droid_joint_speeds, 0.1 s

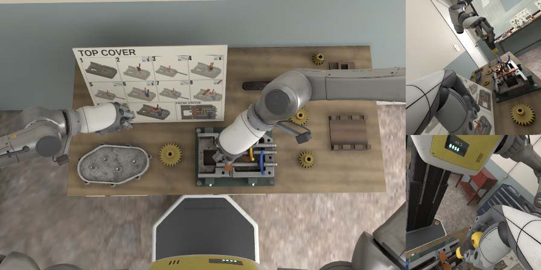R joints 102 61 -115 123 -39 39 98, 374 -80 274, -2 -1 -100, -56 83 0, 23, tips 15 30 134, 27 67 135, 7 72 135, -11 47 60. L joints 61 88 -85 136 116 -12 -43, 459 209 195, 7 -33 -94, -30 89 -34, 0, tips 22 -48 87, 19 -51 134, 6 -47 80, -11 -43 72. Torso joints 817. Base. Camera 273 -6 1051, 18 1 -98, -1 -100 -1

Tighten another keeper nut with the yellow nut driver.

[0.03, 0.03, -0.05, 0.05, -0.04, -0.12, 0.11, 0.92, 0.000, 0.000, 0.000, -0.002, 0.002, -0.009, 0.000, 0.000, 0.000, 0.000, 0.000, 0.000, 0.00, 0.00, 0.00, 0.00, 0.00, 0.00, 0.00, 1.00, 0.000, 0.000, 0.000, 0.000, 0.000, 0.000, 0.000, 0.000, 0.000, 0.000, 0.000, 0.000, 0.000, 0.000, 0.000, 0.00]
